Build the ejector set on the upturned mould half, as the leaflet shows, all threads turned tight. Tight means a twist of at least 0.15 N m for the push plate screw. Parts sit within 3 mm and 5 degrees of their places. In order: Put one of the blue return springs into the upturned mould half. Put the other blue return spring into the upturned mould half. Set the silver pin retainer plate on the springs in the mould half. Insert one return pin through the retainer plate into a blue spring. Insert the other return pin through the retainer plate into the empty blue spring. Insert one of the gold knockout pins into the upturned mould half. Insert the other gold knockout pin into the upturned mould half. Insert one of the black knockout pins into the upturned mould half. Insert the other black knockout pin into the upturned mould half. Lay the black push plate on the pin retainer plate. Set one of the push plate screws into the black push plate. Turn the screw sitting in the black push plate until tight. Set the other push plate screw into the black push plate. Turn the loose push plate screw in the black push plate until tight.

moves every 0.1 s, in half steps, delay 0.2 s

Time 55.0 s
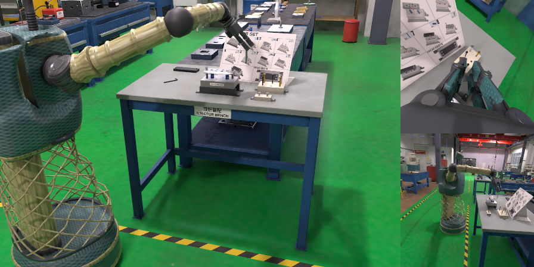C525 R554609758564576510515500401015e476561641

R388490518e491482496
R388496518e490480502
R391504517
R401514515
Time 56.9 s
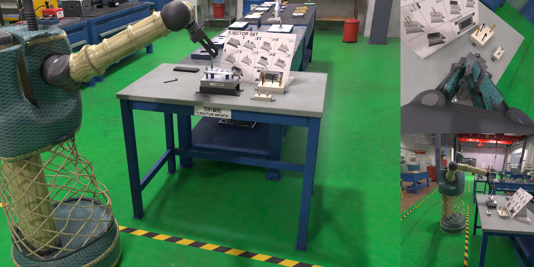C525 R512617764564577509515500401015e473555640

R499510502
R497510501
R498510499
R500510500
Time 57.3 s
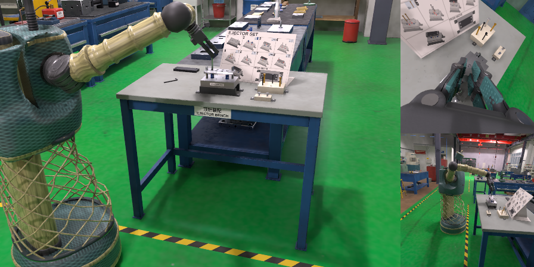C525 R512620764564577509515500401015e474556640

R500510500
R499510502
R498510499
R498510499
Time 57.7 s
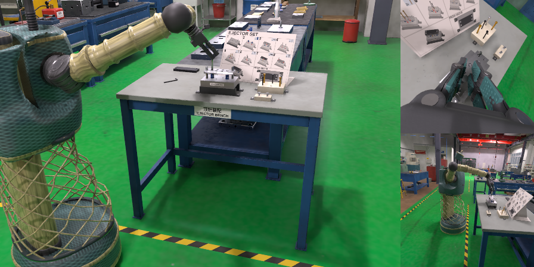C525 R512622764564577509515500401015e474557640

R498510499
R500510500
R500512500
R500512500
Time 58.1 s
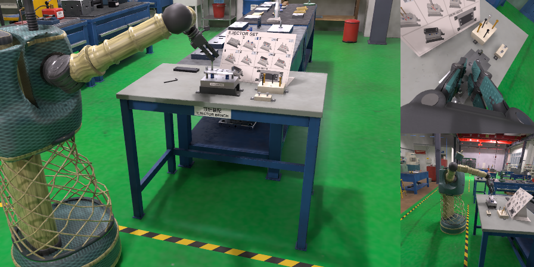C525 R512625764564577510515500401015e475558641

R498510499
R498510499
R497510501
R499510502
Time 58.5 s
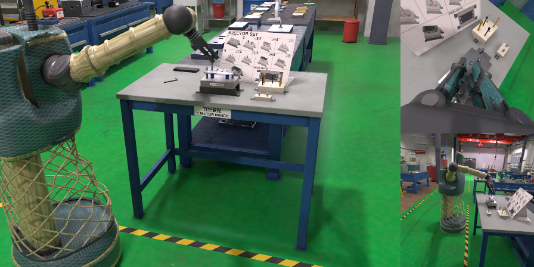C525 R512627764564577510515500401015e475558641

R499510502
R500510500
R498510499
R498510499
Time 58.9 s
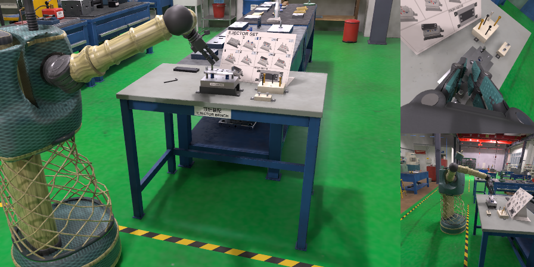C525 R512630764564577509515500401015e476559641

R500512500
R499512502
R499510502
R498510499
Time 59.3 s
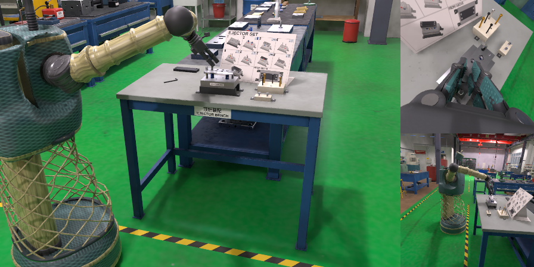C525 R512632764564577510515500401015e476560642

R498508499
R498510499
R500508500
hold
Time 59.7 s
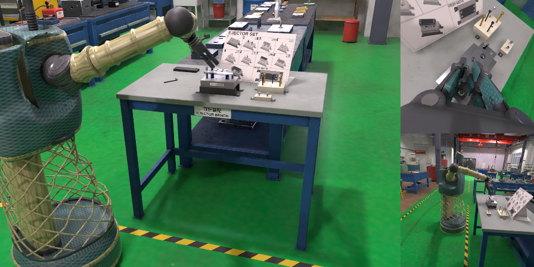C525 R512635764564576510515500401015e476561642

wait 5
R500500500
hold
hold
R500500500500500500511
hold
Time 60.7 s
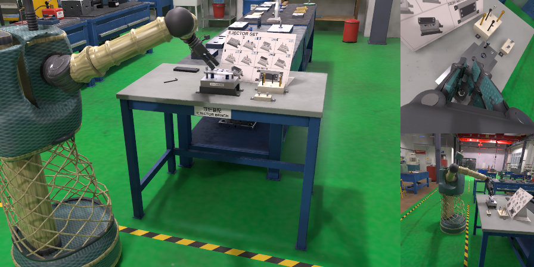C525 R512635764564577510515500401015e477561642

R500498500
hold
R499492502e501504498
R499476502
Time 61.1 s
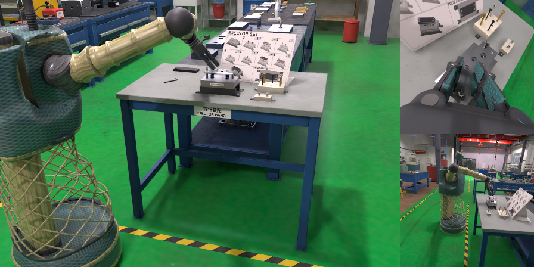C525 R512635764563577510515500401026e477561642

R504462500
R517454497
R541460498
R572470498
